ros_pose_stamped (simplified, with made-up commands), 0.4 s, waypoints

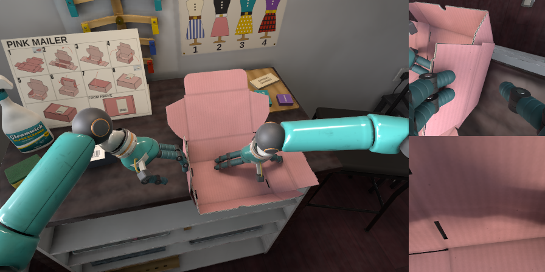R 561 -73 -1, 34 -2 -94, 13 99 3, 126, tips 0 -103 125, 12 102 128, -12 99 131. L 496 169 121, -4 -58 -81, -16 81 -57, 49, tips 0 34 146, 12 -32 147, -12 -33 147. Base. Camera 139 172 662, 64 -15 -75, -21 -98 1
right_pose: {position: {x: 0.5609, y: -0.0731, z: -0.0007}, orientation: {x: 0.065, y: 0.982, z: 0.002, w: 0.175}}
right_gripper: {position: 0.1261}
right_thumb: {thumb_x: 0.0000, thumb_y: -0.1026, thumb_z: 0.1251}
right_index: {index_x: 0.0115, index_y: 0.1024, index_z: 0.1284}
right_middle: {middle_x: -0.0115, middle_y: 0.0991, middle_z: 0.1307}
left_pose: {position: {x: 0.4962, y: 0.1694, z: 0.1212}, orientation: {x: 0.071, y: -0.949, z: 0.304, w: 0.042}}
left_gripper: {position: 0.0495}
left_thumb: {thumb_x: 0.0000, thumb_y: 0.0340, thumb_z: 0.1456}
left_index: {index_x: 0.0115, index_y: -0.0322, index_z: 0.1466}
left_middle: {middle_x: -0.0115, middle_y: -0.0330, middle_z: 0.1471}
base: {forward: 0.0000, left: 0.0000, turn_left: 0.000}

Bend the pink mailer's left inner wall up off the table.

right_pose: {position: {x: 0.5596, y: -0.0726, z: -0.0127}, orientation: {x: 0.061, y: 0.983, z: -0.006, w: 0.172}}
right_thumb: {thumb_x: 0.0000, thumb_y: -0.0995, thumb_z: 0.1279}
right_index: {index_x: 0.0115, index_y: 0.1006, index_z: 0.1300}
right_middle: {middle_x: -0.0115, middle_y: 0.1000, middle_z: 0.1299}
left_pose: {position: {x: 0.5011, y: 0.1441, z: 0.1212}, orientation: {x: -0.015, y: -0.968, z: 0.250, w: 0.013}}
left_gripper: {position: 0.0502}
left_thumb: {thumb_x: 0.0000, thumb_y: 0.0344, thumb_z: 0.1458}
left_index: {index_x: 0.0115, index_y: -0.0336, index_z: 0.1466}
left_middle: {middle_x: -0.0115, middle_y: -0.0329, middle_z: 0.1472}
base: {forward: -0.0001, left: 0.0000, turn_left: 0.000}
